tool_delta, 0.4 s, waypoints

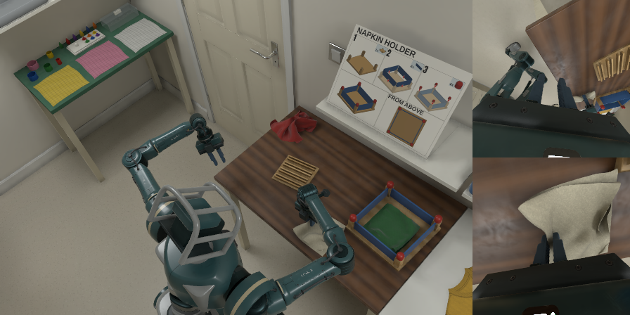R 79 1585 879, 4 100 -4, 71 -5 -70, 9. L -284 1469 1143, 28 91 -31, 96 -25 14, 26. Base. Camera 2369, -11 78 61, 99 14 0

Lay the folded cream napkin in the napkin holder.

R487586368506499524498 L500500500 B500500500
